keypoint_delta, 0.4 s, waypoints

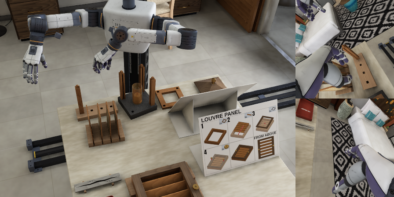R -492 994 1198, 0 100 0, -21 0 -98, 96, tips 15 -12 123, 21 106 124, 4 106 125, -13 107 122, -28 104 102. L -216 1077 1342, 0 100 0, 91 0 41, 36, tips 15 -21 124, 24 -72 125, 7 -73 125, -10 -40 66, -22 -39 59. Base. Camera 2125, 1 69 72, 100 -2 0

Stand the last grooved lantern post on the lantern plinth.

R500500500t500500500 L386507443505500498493500505t500502500i500499500m500499500r500500500l500500499
